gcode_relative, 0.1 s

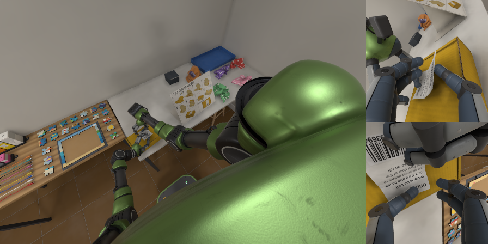R 615 -21 100, 2 50 -87, 3 87 50, 30, tips 0 -23 145, 12 24 147, -12 24 146. L 536 -42 116, 52 -83 -19, -56 -17 -81, 18, tips 0 20 146, 12 -15 146, -12 -15 147. Base. Camera 86 -39 948, 41 -30 -86, -59 -80 0

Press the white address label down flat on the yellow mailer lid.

T1 G91 G1 X0.0 Y0.0 Z0.0 A0.0 B0.0 C0.0 S44.8
T1 M100 (thumb) 0.0 -1.2 -0.1
T2 G91 G1 X-10.9 Y3.7 Z1.1 A0.0 B0.0 C0.0 S16.4
T2 M100 (thumb) 0.0 -1.1 -0.8
